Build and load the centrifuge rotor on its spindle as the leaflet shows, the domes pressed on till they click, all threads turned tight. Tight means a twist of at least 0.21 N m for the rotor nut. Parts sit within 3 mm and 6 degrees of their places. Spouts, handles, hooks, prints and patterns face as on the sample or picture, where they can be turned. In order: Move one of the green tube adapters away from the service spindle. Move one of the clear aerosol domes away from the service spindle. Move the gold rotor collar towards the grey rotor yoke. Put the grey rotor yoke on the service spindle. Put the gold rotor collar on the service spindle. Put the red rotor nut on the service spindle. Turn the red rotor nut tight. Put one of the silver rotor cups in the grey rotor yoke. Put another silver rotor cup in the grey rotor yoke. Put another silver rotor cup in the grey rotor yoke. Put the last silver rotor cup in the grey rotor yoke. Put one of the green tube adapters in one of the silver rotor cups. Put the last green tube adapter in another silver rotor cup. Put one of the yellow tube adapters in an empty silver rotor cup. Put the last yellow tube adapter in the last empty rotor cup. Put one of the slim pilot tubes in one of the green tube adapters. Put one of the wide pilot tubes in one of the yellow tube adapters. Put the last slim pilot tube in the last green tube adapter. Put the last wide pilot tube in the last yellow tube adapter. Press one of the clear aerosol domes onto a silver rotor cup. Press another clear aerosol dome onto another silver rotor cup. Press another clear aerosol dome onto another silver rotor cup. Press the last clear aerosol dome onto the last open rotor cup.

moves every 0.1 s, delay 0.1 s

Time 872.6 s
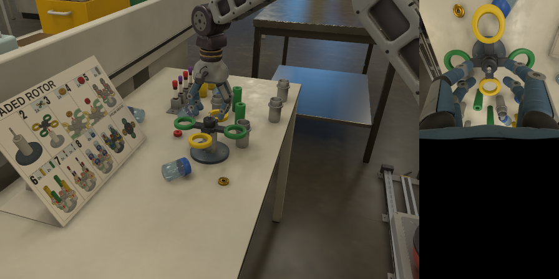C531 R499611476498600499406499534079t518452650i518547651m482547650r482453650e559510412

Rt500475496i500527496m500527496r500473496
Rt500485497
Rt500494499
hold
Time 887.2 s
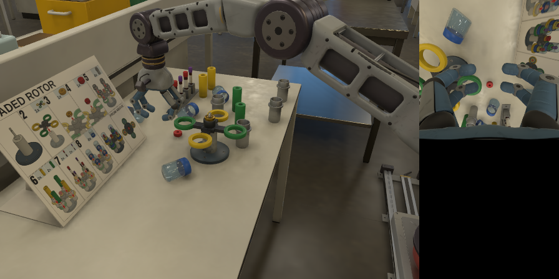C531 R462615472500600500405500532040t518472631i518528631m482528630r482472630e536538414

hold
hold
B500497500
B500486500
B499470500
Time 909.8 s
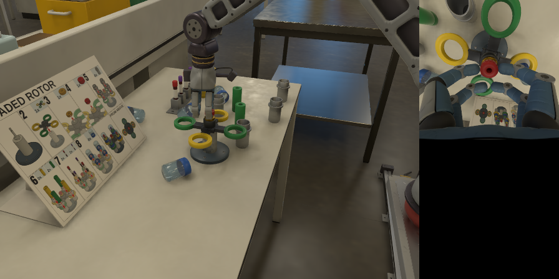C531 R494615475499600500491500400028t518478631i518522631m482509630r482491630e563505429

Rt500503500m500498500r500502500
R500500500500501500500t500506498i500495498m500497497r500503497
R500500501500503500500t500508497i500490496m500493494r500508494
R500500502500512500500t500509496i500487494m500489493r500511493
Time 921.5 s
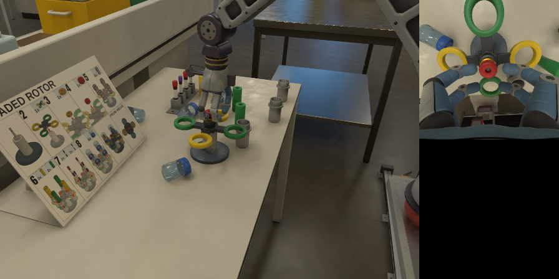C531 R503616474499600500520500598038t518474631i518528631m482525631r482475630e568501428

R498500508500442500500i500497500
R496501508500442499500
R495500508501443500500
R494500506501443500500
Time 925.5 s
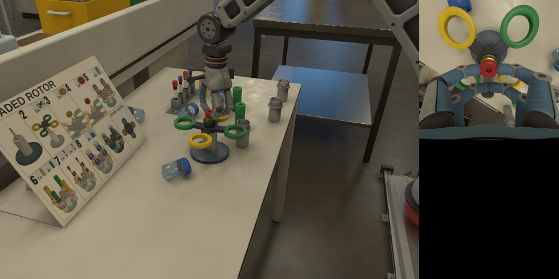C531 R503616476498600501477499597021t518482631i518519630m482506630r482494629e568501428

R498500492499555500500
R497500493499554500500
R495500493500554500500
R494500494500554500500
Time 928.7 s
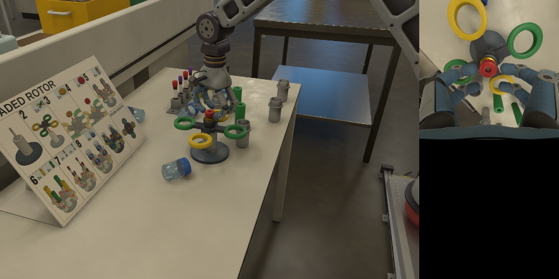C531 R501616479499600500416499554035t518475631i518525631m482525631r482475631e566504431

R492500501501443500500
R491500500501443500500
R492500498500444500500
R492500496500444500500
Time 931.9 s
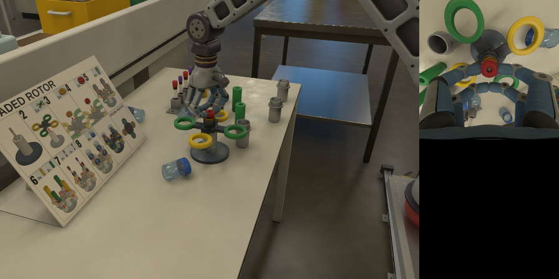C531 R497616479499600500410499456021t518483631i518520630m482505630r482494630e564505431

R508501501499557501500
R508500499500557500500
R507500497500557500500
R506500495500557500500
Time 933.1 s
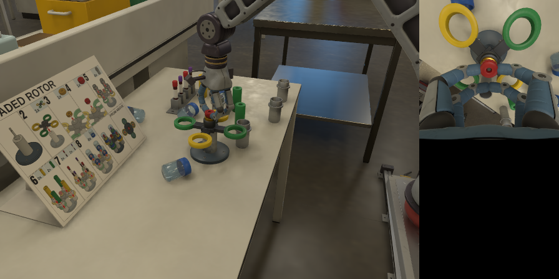C531 R503616477499600500452499587020t518482631i518519630m482505630r482494630e567502429

hold
Rt500515491i500481489m500481486r500519486
Rt500522485i500471480m500473476r500528476
R500500500500501500500t500523483i500469478m500472474r500528475
Rt500524483i500468477m500471473r500530474
R500500500500503500500
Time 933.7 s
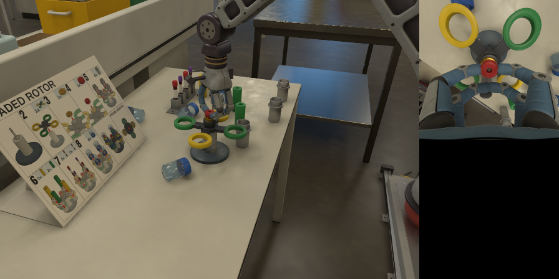C531 R503616477499600500452499588019t518484630i518519630m482505629r482495629e567502429

R500500500500504500500
R500500500500505500500
R500500500500506500500
R500500500499506500500
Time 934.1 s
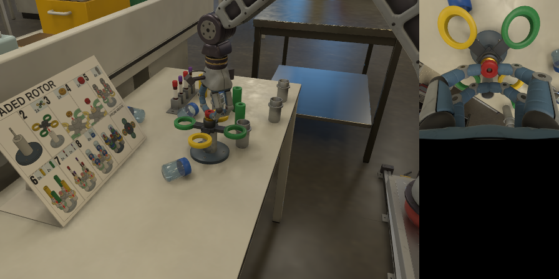C531 R503616476499600501459498591019t519484630i518519630m482505630r482495629e568502429

R500500500499506499500
hold
R500500501500502500500
hold
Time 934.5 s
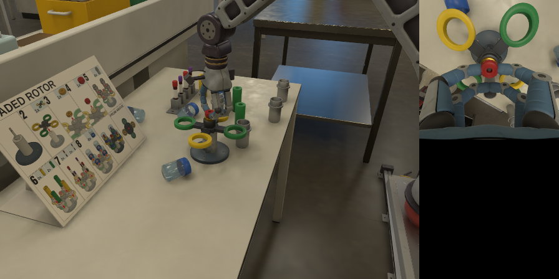C531 R503616476499600501463499593019t519484630i518519630m482505630r482495629e568502429

hold
R500500500499503499500
R500500500499505499500
R500500500500506500500
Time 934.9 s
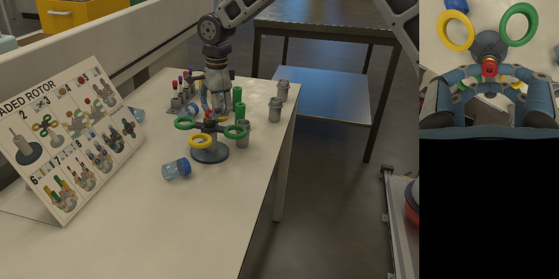C531 R503616476499600500465499594019t519484630i518519630m482505630r482495629e568502429

R500500500500506500500
R500500500499506500500
R500500500499506500500
hold
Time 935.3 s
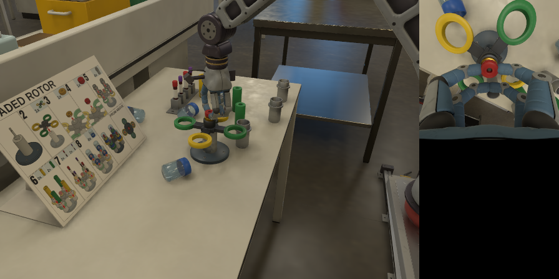C531 R503616476499600501472499596019t519484631i518519630m482505630r482495629e568502429

hold
R500500500500504499500
R500500500500507499500
R500500500499508500500
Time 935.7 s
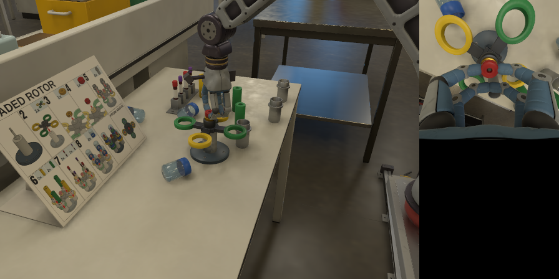C531 R503616476499600501477499597019t519484631i518519630m482505630r482495629e568502428

R501500500499508500500
R501500500500508500500
R500500500500507500500
R500500500499505500500
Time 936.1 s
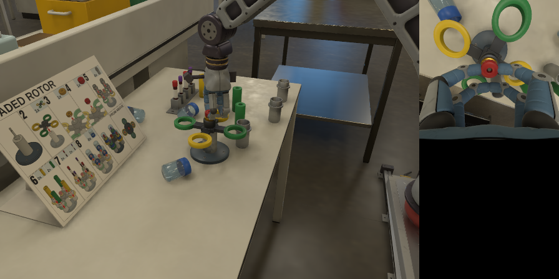C531 R503616475499600501486499599019t518484631i518519630m482505630r482495629e568501428

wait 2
R500501501t500513492i500481490m500483488r500517488
Rt500500499i500499500m500499500r500501500
Rt500499500i500500501m500499500r500501500
Ri500501500m500500499r500499500
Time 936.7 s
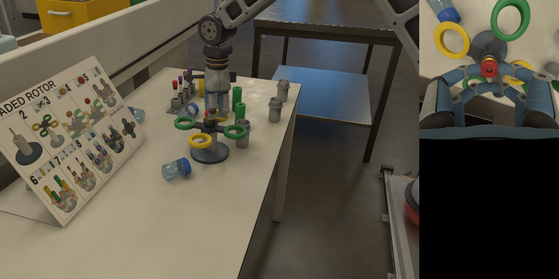C531 R503616475498600501487499599020t518483631i518519630m482505630r482495630e568501428

Rt500500499i500501500m500500499
Rt500500499m500500499r500500499
Rt500497499i500505499m500504499r500496499
Rt500494500i500508500m500511500r500489500
Rt500491500i500510500m500517500r500484500
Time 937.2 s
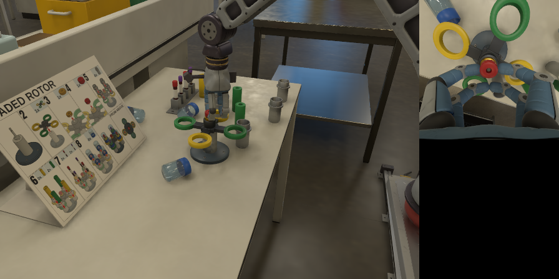C531 R503617475499600500488500599028t518479630i518523630m482509630r482491630e568501428

R500497500i500509503m500516501r500484501
R500488500t500497500i500505501
R500480500t500501500i500502499
R500479500i500499498
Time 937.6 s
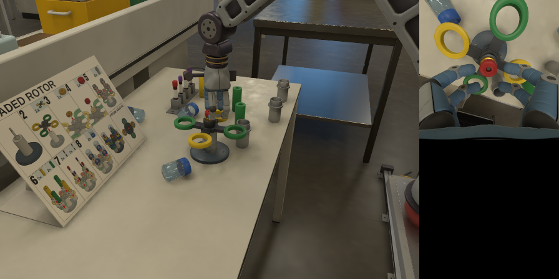C531 R503613475499600500488500599045t518471630i518532632m482525631r482474631e569500427

R500483500i500498499m500501500
R500491500i500498500
Ri500497500
Ri500497500
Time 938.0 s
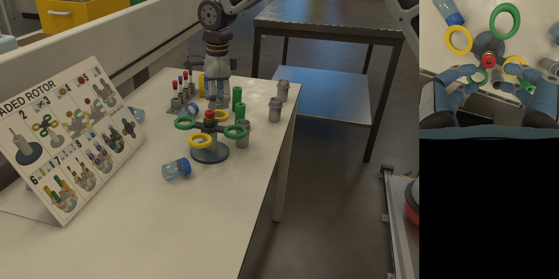C531 R503607475499600500488500599042t518473630i518531630m482527631r482473631e571498426

Ri500497500
Rt500499501i500499501m500501501r500499501
Rt500492508i500508508m500509508r500491508
Rt500476516i500525516m500525516r500475516
Rt500464514i500537514m500538514r500462514
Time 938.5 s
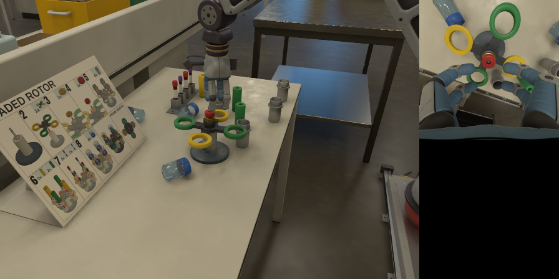C531 R503607475499600500488500599050t518467636i518533636m482533636r482467636e571498426

Rt500466506i500531507m500532507r500468507
Rt500478500i500522500m500522500r500478500
Ri500510499
Rt500496500
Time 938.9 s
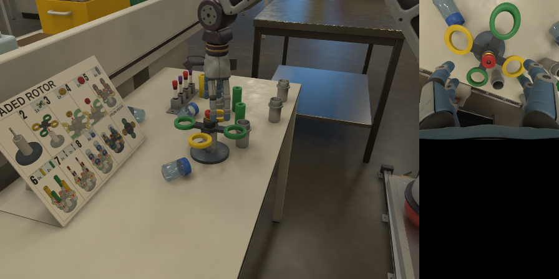C531 R503607475499600500488500599126t519427646i518573646m482573647r482427646e571498426

hold
R500499500t500508500i500496500m500496500r500504500
R501497500t500512500i500492500m500493500r500508500
R502495501t500511499i500490500m500490500r500510500
R504494502500499501500t500508500i500490500m500490500r500510500
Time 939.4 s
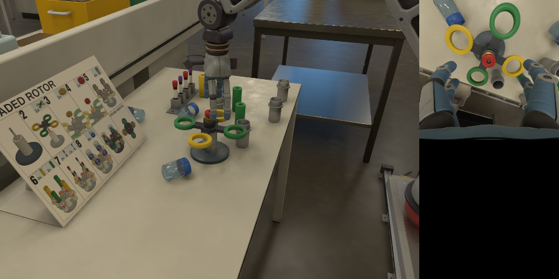C531 R504606475499600500488500599112t519437647i518566647m482566647r482434647e571498426

R506496503500498502500t500506500i500490500m500490500r500510500
R508498504500498503500t500505500i500490500m500490500r500510500
R510501505499497504500t500505500i500489500m500489500r500511500
R513503506498495506500t500505500i500489500m500489500r500511500
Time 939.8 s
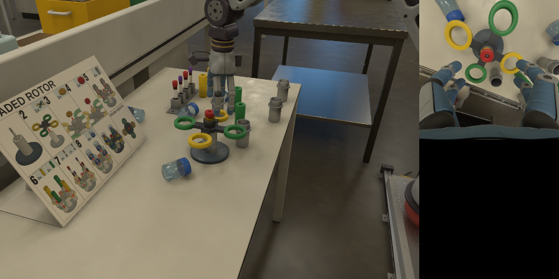C531 R507605477494600500485500599092t519445647i518553646m482553647r482447647e575496426

R514506507498494507500t500506500i500489500m500489500r500511500
R514507507498493508500t500507500i500489500m500489500r500511500
R514509507498493509500t500508500i500489500m500489500r500511500
R515509507498493509500t500508500i500488500m500488500r500511500
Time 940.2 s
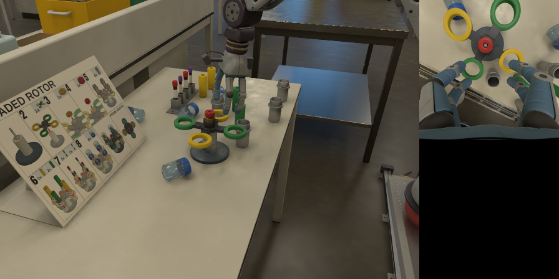C531 R513608480483598496475500597070t519453647i518540646m482540647r482460647e581494428

R514509507498493508500t500508500i500495500m500495500r500505500
R513510507497493508500t500508500i500495500m500495500r500505500
R513511506496493508500t500509500i500497500m500496500r500504500
R513511506496493508500t500502500i500496500
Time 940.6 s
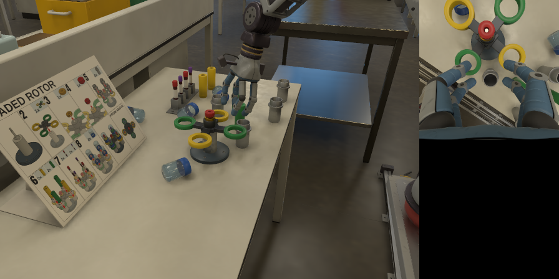C531 R519613483471595489465500594052t519464647i518532647m482533647r482467647e585494433

R512511507497494508500t500513497i500478494m500478494r500521494
R511511506497495507500t500502500i500499500m500499500r500501500
R510510504497495505500t500502501
R507509504498497503500t500498501
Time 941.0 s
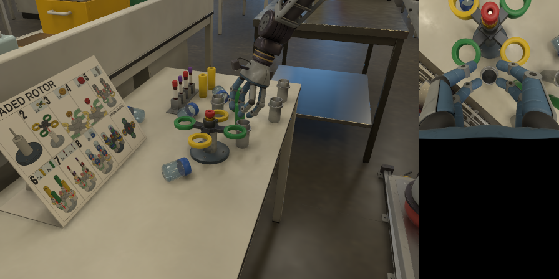C531 R523617485463591483457500590041t519469646i518526646m482526646r482473646e587496439

R505508503
R503506501500499501500
R502504501
hold
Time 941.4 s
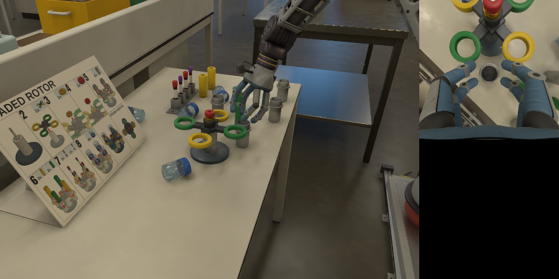C531 R525620486462590482456500590044t519469646i518530647m482530647r482470647e588498441

hold
hold
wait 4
R500509500
R501518500t500501500i500498500m500498500r500502500
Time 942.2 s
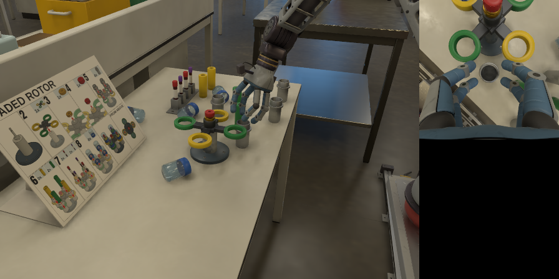C531 R525621486462591482456500590045t519469646i518530647m482530647r482470647e587498441

R501519500t500505500i500495500m500495500r500505500
R501514500m500495500
R500507500t500505500i500495500m500495500r500505500
Rt500505500i500495500m500495500r500505500
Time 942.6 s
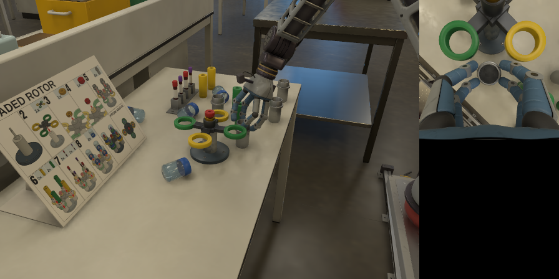C531 R525627486462591482456500590036t519474646i518526647m482526647r482474647e586501444

R500501500t500505500i500495500m500500499r500499500
Rt500505500i500495500m500501500r500499500
Rt500499500i500495500
Rt500503498i500495498m500493498r500508498
Rt500507498i500490497m500487497r500513497
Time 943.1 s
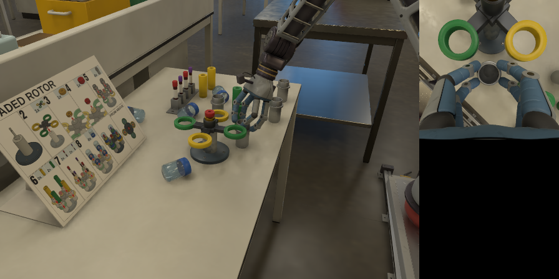C531 R525627486462591482456500590027t519478646i518520647m482525646r482474647e585501444

Rt500509498m500487497r500513497
Rt500507498i500491497m500488497
Rt500507497i500489496m500486496r500514496
R500499500t500508497i500488495m500485495r500515495
R500491500t500509497i500487495m500483495r500516495
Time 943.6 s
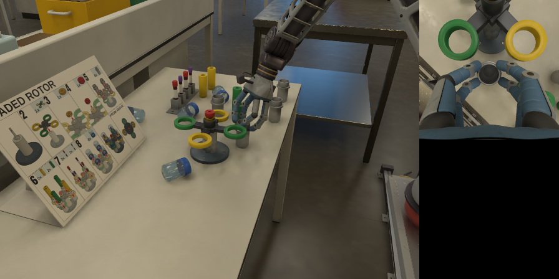C531 R525627486462591482456500590024t519480646i518520646m482525646r482475646e585501444

R500481500501501499500i500486495m500482494r500518494
R500471500502501497500t499508498i500487496m500486496
R499464499503500494500t499508497m500487496
R499461500504500492500t499510497i500486495m500485495r500518494
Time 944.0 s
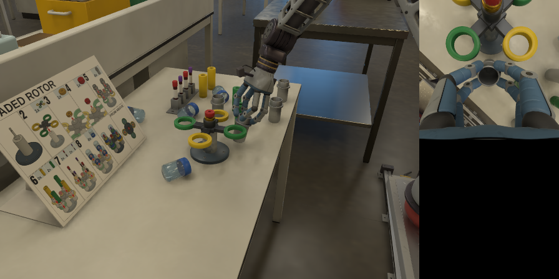C531 R526618486465592484457499590016t519484645i518515645m482520645r482478646e588495438

R499461500505500490500t500510496i500484493m500483494r500520493
R499462499505500489500t500511495i500483492m500481493r500521492
R498464497505500489500t500511495i500482492m500480492r500522492
R494472489505500490500m500479492r500523491
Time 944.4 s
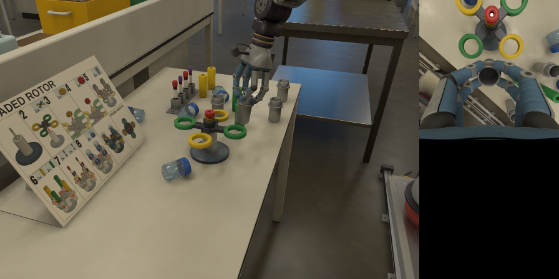C531 R525601486479597490457499590013t519485644i518514644m482520645r482479645e590490428

R489483479505500490500
R484496467505500489500
R482505462505500489500
R485511470504500493500
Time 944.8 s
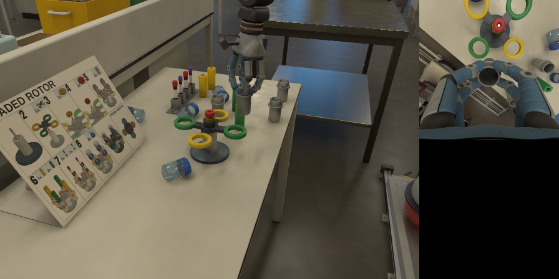C531 R520596475495600498457500590012t519486644i518514644m482520645r482479645e585489420

R491513482502500497500
R496508492
R499502497
hold
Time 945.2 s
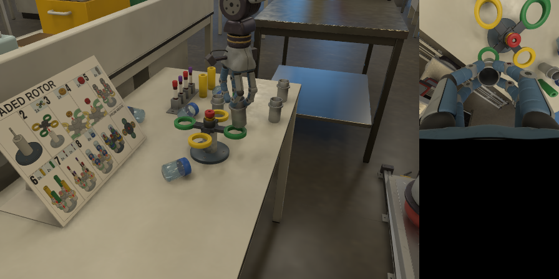C531 R517600468500600500457499590012t519486644i518514644m482520645r482479645e582489419

hold
hold
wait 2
R500500500498500503500
R499500500496500506500
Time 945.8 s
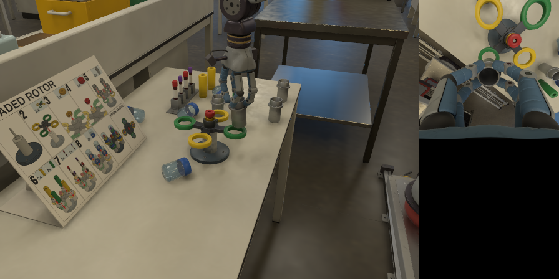C531 R517600468498600499457500590012t519486644i518514644m482520645r482479645e583489419

R499499500496500507500
R499499499496500507500
hold
hold
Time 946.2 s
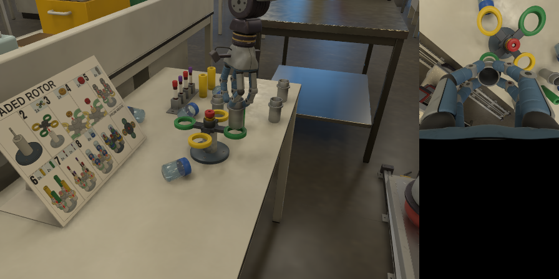C531 R516600468489599494457500590012t519486644i518514644m482520645r482479645e585488420

hold
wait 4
R501501501
R501503501500500501500
R501505500
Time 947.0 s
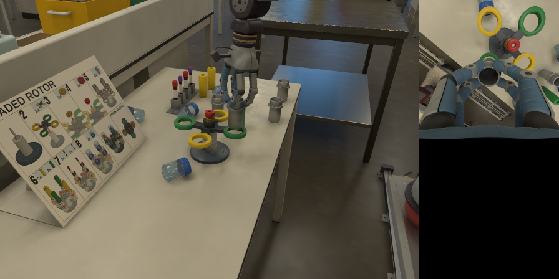C531 R516601468488599494457500590012t519486644i518514644m482520645r482479645e585488420

R500505500
R499505500
R500505500
R500505500
